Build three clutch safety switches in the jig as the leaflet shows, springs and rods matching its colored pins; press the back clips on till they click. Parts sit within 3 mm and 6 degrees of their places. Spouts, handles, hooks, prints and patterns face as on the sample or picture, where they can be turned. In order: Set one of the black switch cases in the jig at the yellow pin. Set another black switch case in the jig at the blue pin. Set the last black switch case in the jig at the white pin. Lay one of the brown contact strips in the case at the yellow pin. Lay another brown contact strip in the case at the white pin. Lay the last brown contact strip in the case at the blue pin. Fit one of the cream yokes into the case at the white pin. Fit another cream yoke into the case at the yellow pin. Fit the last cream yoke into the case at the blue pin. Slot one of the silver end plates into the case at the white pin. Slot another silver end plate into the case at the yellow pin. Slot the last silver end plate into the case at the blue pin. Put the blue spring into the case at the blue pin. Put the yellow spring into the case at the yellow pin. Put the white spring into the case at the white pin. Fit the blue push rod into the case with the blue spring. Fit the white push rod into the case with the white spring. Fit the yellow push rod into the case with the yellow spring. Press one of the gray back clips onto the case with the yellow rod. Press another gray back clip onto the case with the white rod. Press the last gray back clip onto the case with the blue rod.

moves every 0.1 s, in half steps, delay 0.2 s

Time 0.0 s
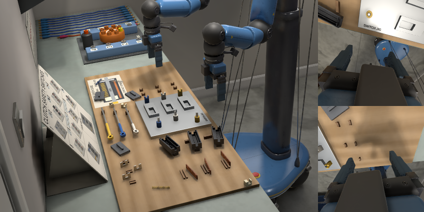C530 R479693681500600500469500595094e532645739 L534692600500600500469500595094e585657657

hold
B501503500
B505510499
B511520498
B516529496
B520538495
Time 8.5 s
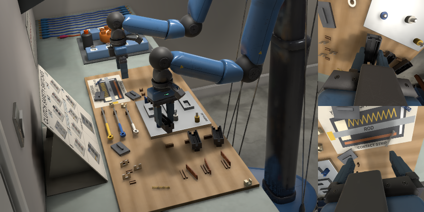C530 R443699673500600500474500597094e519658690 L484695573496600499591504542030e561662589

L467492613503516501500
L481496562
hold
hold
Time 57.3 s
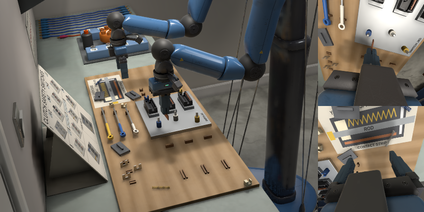C530 R443699673500600500474500597094e519658690 L484695588496600499595504531002e562663592

L466510602500506493500
L475516575501504497500
L484520547502502499500
L492518521
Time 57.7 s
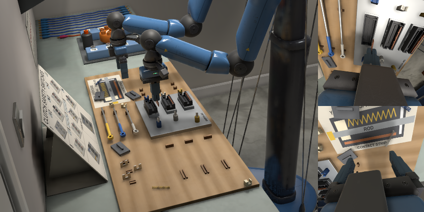C530 R443699673500600500474500597094e519658690 L478697609500600499596500527002e553660597

L497512507
L500508500
hold
hold
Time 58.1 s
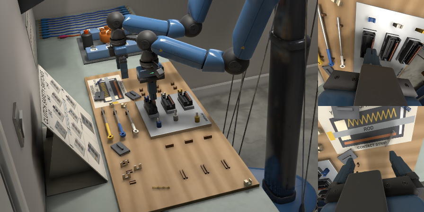C530 R443699673500600500474500597094e519658690 L476700613500600500596500526002e552660598

hold
L500500500500500500509
L500502500
L498504501
L500506500501500502500
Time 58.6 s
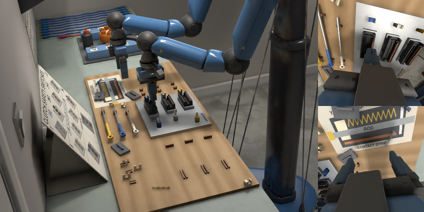C530 R443699673500600500474500597094e519658690 L476701613500600500596500526002e552660598

L500508500501500502509
L503510501500500500509
L503510501498500501509
L500508500499500505509
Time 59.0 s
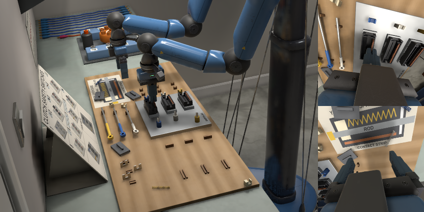C530 R443699673500600500474500597094e519658690 L476703613500600500596500526002e553660598

L500506500499500505509
L502506499499500505509
L500504500499500503509
L500502500501500502509
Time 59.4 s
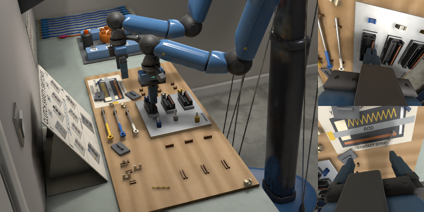C530 R443699673500600500474500597094e519658690 L476704613496600499596504526003e555661598

L500500500500500500509
L500500500500500500509
hold
L500498500500500500510
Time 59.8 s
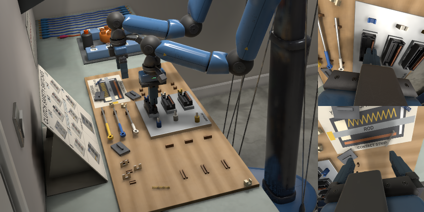C530 R443699673500600500474500597094e519658690 L476705613496600499596505526003e556661598

hold
hold
hold
R500496500500500500460
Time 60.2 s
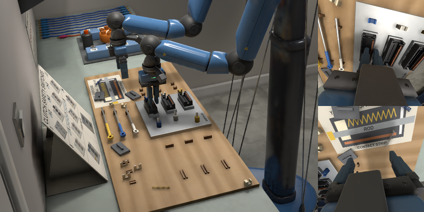C530 R443699673500600500474500597094e519658690 L476704613496600499596505526013e556661598

R500490500500500500460
R501486490500502500460 L503494501
R502486476500508500500 L503486501
R502492452500514500500 L505480492
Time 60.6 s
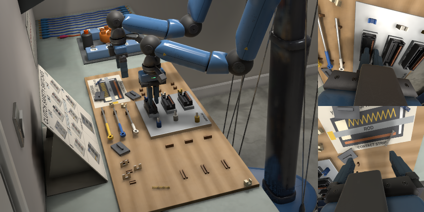C530 R443697672500600500476500597089e519658689 L476704613496600499596504526013e556661598

R505504427500520500460 L510472482
R506516408500526500460 L524472462500500500519
R506526396500528500469 L539480437500498500500
R506530394498530501500 L554492414499496498500
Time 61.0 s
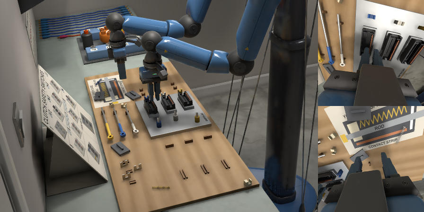C530 R444700655500600501492500600031e517657684 L480698607495600499596505526013e558662596

R507532395498530501500 L565500398501496497500
R506530408498526501500 L570506391
R505528430498520501500 L571508390499496498500
R504524456498512501500 L570508391
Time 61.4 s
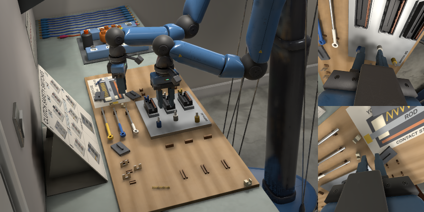C530 R445706635500600500511500599022e514653675 L492698587496600500596504529032e570664592

R502516480500506500500 L570508391499496498500
R499508494 L570508391499496498500
L570508388498496497500
L571508385498496497500
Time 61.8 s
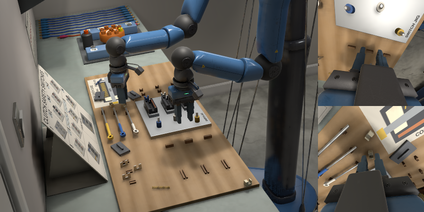C530 R445710629500600501518499598022e513652672 L510700560497600500595503532032e580665592

L569510386499496498500
L569510386499496498500
L570508388
L570508388498496497500
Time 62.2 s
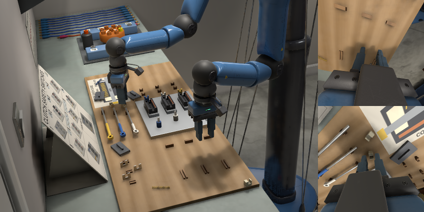C530 R445710629500600500517500598022e513652672 L523702538498600501594502535032e579665592

L571508385
L567510390499496498500
L561512400
L549518419499498498500
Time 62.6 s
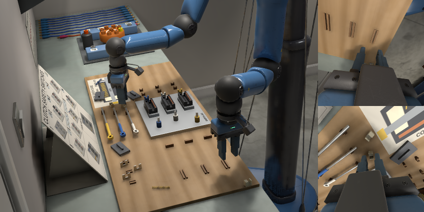C530 R445710629500600500517500598022e513652672 L538704514499600501593501537032e575664582

L533522443
L518522468
L506516487
L501510497
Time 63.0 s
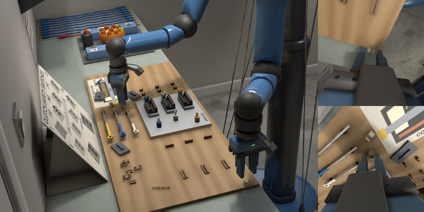C530 R445710629500600500517500598022e513652672 L546708501499600501593500538032e574663575

hold
hold
hold
R500502500
R501506502
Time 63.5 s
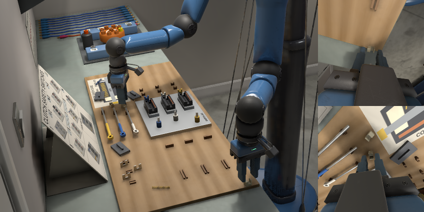C530 R445710629500600500517500598022e513652672 L547710501500600500593500538032e574663575

R501512502499502498500
R501516502
R500512500
R500508500498500501487
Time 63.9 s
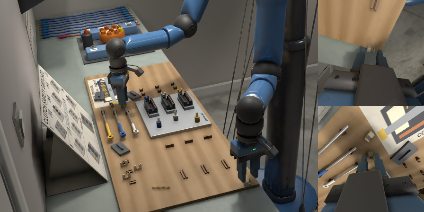C530 R445712629501600500518500598022e513652672 L547710501500600500593500538032e574663575

hold
hold
hold
hold
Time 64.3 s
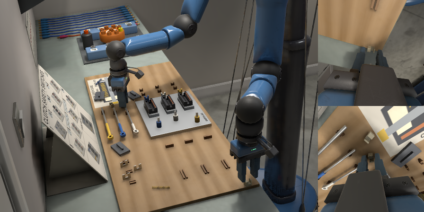C530 R445713629500600499518501598022e513652672 L547710501500600500593500538032e574663575

R500500500
hold
hold
R500496500
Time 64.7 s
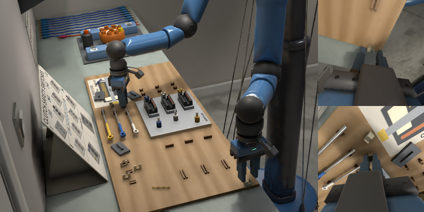C530 R445713629500600499518501598011e513652672 L547710501500600500593500538032e574663575

R500490500
R500482500
R500468500
R503454501
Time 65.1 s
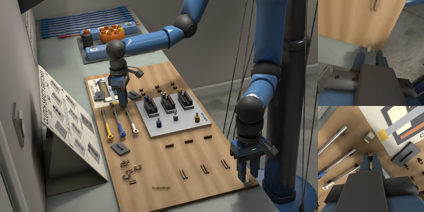C530 R445712629500600499518501598011e513652672 L546710501500600500593500538032e574663575

R513448495500498500500
R528450488502492499500
R554462477502486499500
R580476466500478500500
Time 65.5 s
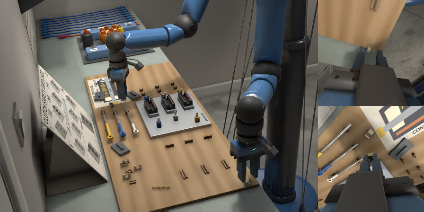C530 R448701628500600500516500599011e514652672 L546710501500600500593500538032e574663575

R602490460500472500500
R615498454500468500500
R618502452500468500500
R612502454500470500500
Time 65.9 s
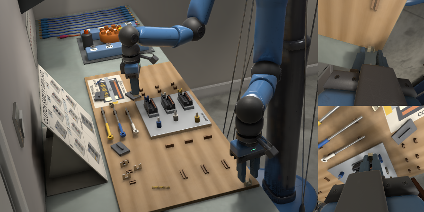C530 R469698619500600500496500600011e526657672 L547710501500600500593500538032e574663575

R590508463499474498500
R565512473499482498500
R539512484499490498500
R516510492
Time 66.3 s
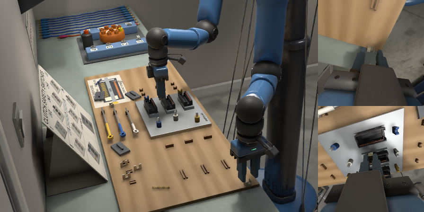C530 R488699612500600500478500597011e535660674 L547710501500600500593500538032e574663575

R505506497500498500500
hold
hold
hold
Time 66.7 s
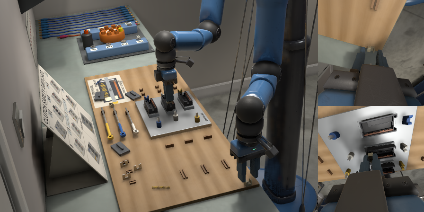C530 R492700610500600500474500597011e537660674 L546710501500600500593500538032e574663575

R499502503501500497500
R499506503
R500506500
R500506500
R503504501
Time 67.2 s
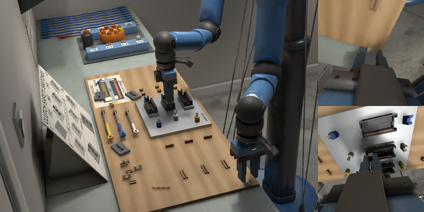C530 R492701610501600500474500597011e536660674 L547710501500600500593500538032e574663575

R507502503
hold
hold
R497498499
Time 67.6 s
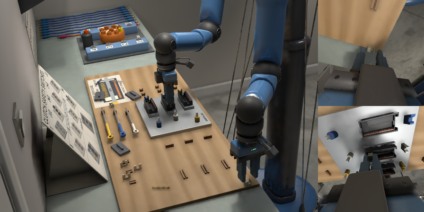C530 R492702610501600500474500597011e537660674 L547710501500600500593500538032e574663575

R493498497
hold
hold
hold
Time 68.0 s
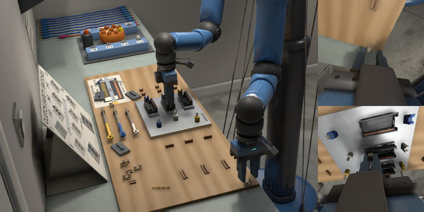C530 R491702610501600500474500597011e536660674 L546710501500600500593500538032e574663575

hold
R500502500
R500504500
R500506500
R500508500
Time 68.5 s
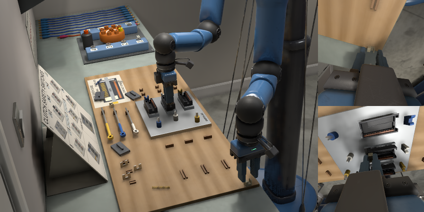C530 R491702610501600500474500597011e536660674 L547710501500600500593500538032e574663575

R500508500
R500506500
R500504500
R502504499
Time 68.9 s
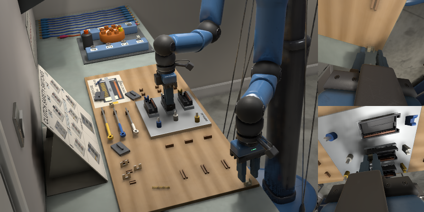C530 R491704610501600500474500597011e536660674 L547710501500600500593500538032e574663575

hold
R501500502
hold
hold
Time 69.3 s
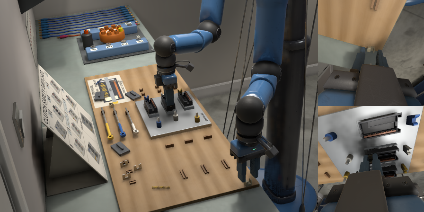C530 R492705610501600500474500597011e537660674 L547710501500600500593500538032e574663575

L500502500
L500506500
L500512500
L500516500
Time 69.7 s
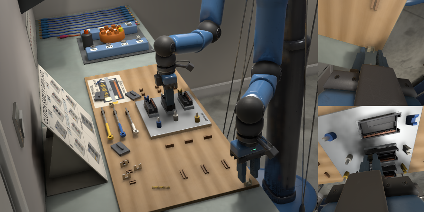C530 R492705610501600500474500597011e537660674 L546710501500600500593500538032e574663575

L500512500
R500498500500500500507 L501508502499500498485
hold
hold
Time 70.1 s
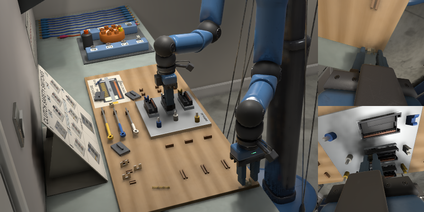C530 R492705610501600500474500597011e537660674 L547713501500600500593500538032e574663575

R500500500
hold
hold
hold
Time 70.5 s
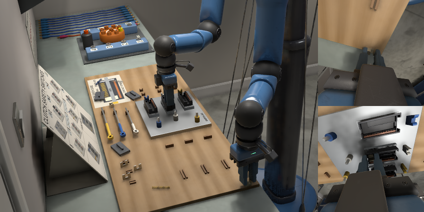C530 R492705610501600500474500597018e537660674 L547713501500600500593500538020e574663575

hold
R500496500 L500496500
R498492501 L500490500
R495486503 L500482500
R476482510500498500500 L499470505
R455480518500494500513 L495460515500502500500
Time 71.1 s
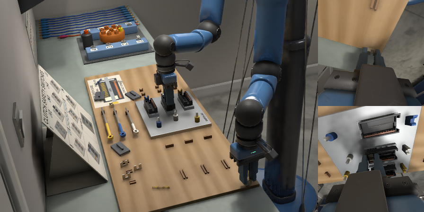C530 R490702610501600500474500597018e536660674 L547710501500600500593500538020e574663575

R427486530500492500500 L488458538
R403492537500490500500 L478464564500502500500
R388496543500488500500 L468474591
R383498547501488502500 L462482611501504502500
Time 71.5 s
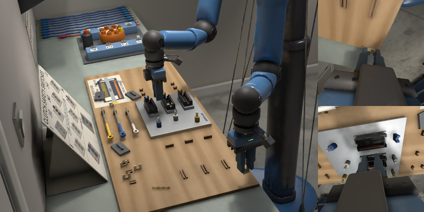C530 R473700617501600500468501595031e529658672 L543702511500600499593500537020e575664580

R383498547499488503500 L458488621
R385500546499488503500 L459490622501504502500
R392502541501488502500 L460490624499504503500
R403506537501490502500 L458490625500504504500
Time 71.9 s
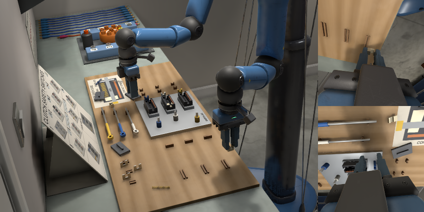C530 R450700626501600500460501592031e515653671 L535699535500600499594501534020e582665595

R426518528501492502500 L457490623500504504500
R453528519 L457490623502504503500
R477534509498498501500 L457490623503504505500
R492534502 L457490623503504505500
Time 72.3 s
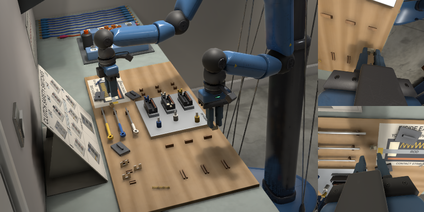C530 R433704633501600500455500589031e503646670 L526697562498600497595503531020e594663600

R499526498 L457490623503504505500
R501514497501500502500 L457490623504504507500
R502506499 L457490623507504508500
L457494619508504505500
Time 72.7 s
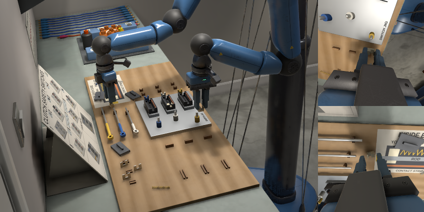C530 R432709633500600500454500589031e503645670 L517695589494600498596507528020e596663593

L463502602504504500500
L471512580502504496500
R500500500 L480522549500502493500
L490528522499500491500
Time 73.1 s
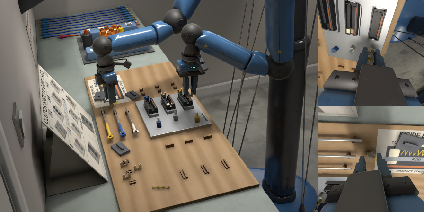C530 R432710633500600500454500589031e503645671 L510695611493600501596506526020e586664591

L496524509499500491500
L499516503
L500508500501500497500
hold
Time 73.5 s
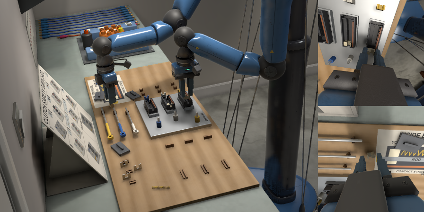C530 R432710633500600500454500589031e503645670 L508700614499600500597501525020e582665592

hold
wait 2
L501502502
L501504502
L500508500499500498500
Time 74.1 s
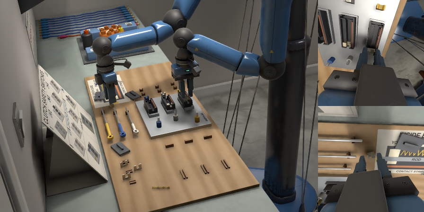C530 R432710633500600500454500589031e503645670 L508701614500600501597500525020e582665592

L500510500
L500508500
L500508500
L500510500
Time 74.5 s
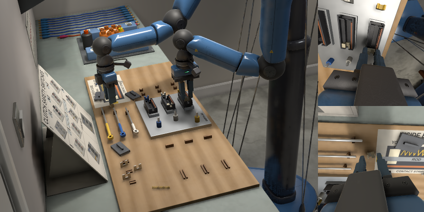C530 R432710633500600500454500589031e503645670 L508702614500600500597500525020e582665592

L502508499
L502506499
L500504500
hold
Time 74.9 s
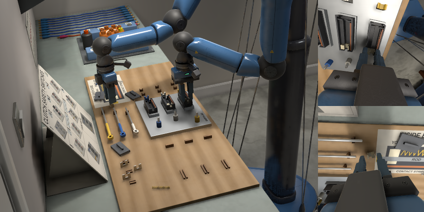C530 R432710633500600500454500589031e503645670 L508704614500600500597500525020e583665592

hold
R500502500
R500506500
R500512500
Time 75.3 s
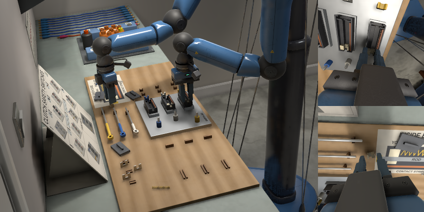C530 R432710633500600500454500589031e503645670 L508705614500600500597500525020e582665592

R500514500500498500500
R500512500
R500508500500500500485 L500500500500500500510
R500504500 L500500500500500500507
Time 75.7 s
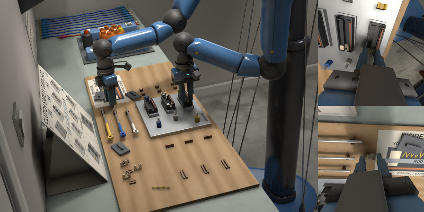C530 R432713633500600500453500589031e502645670 L508705614500600500597500525020e582665592

hold
hold
hold
hold
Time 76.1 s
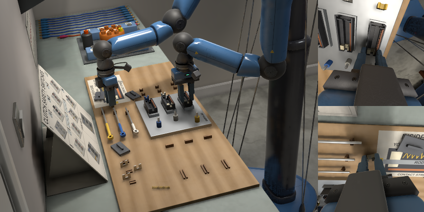C530 R432713633500600500454500589020e502645670 L508705614500600500597500525027e582665592

hold
L500498500
R500496500 L500496500
R500490500 L499492498
R502482499 L497486495500496500500
R503468501 L487482478500484500500
R503454501500498500500 L472480456501472502487
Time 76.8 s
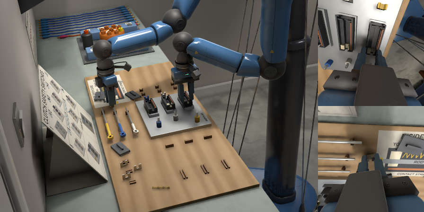C530 R432711633500600500454500589020e503645670 L508703614500600500596500527027e582665592

R509448495500492500500 L452484431499456503500
R520450486500482500500 L438492411498442501500
R537464473500466500500 L429496400500434500500
R555478463502448499500 L425498394499430498500
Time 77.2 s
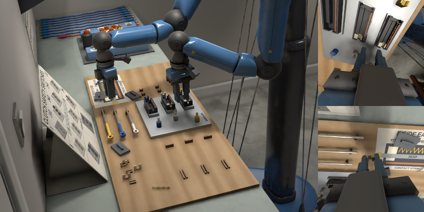C530 R434702632500600500450500586020e505647670 L500700602499600500586501551017e574664593

R572490452502434499500 L425498391499430498500
R582496446499426498500 L425500391498430501500
R585500444499424498500 L425500391498430501500
R584500445500422500500 L425498391498428501500
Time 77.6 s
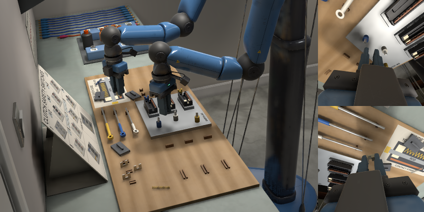C530 R447698623500600500418500558020e513651668 L483700579500600501549499587014e557662589

R583500448500424500500 L425498394498428501500
R579502448499428498500 L425500394498430501500
R564508459499442498500 L427502397498432501500
R547510470500456500500 L431504404498436501500
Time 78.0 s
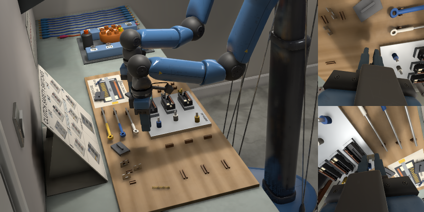C530 R466698611500600500400500503020e523654666 L467700555500600500497500600014e539653578

R526512482500474500500 L445512423498450501500
R510510494500490500500 L461522446498464501500
R504504500 L478532471498478501500
L489532490
